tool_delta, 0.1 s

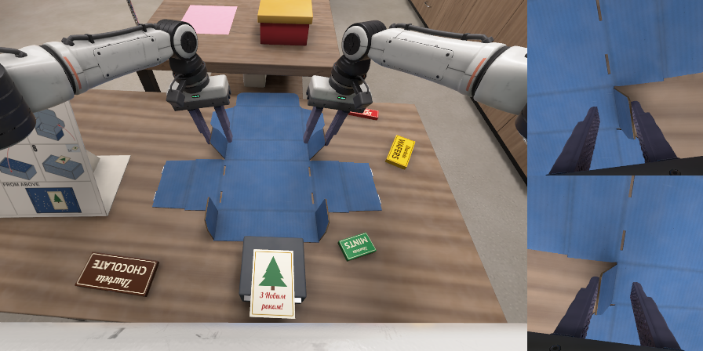R 141 482 458, -16 99 0, -99 -16 2, 44. L -119 483 464, 16 99 0, -99 16 2, 45. Base. Head 0 55. Camera 550, 0 82 57, 100 0 0

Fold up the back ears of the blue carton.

R500529495494500500499 L501470495506500500499 B500500500
